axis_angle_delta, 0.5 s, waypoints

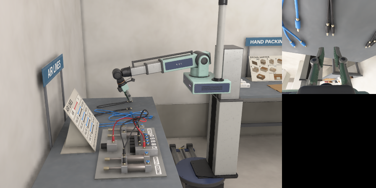R 603 33 912, -40 -16 -90, 38 -92 -1, 25. Base. Camera 632 2211 1591, -5 -96 -28, -100 6 -1

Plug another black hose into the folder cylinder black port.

position: 3.4 -16.2 -3.8; rotation: -0.42 0.88 0.22 17.3
base: 0.0 0.0 0.0
